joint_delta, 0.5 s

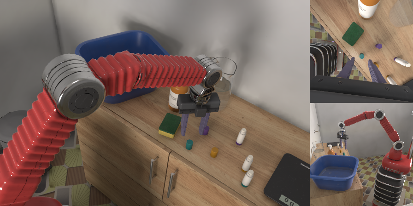R joints 64 32 80 0 67 -64, 301 -570 99, 1 -1 -100, 0 -100 1, 54. Camera -373 -304 931, 70 -13 -71, -12 -99 6

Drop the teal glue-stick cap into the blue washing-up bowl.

R502524538500438497500
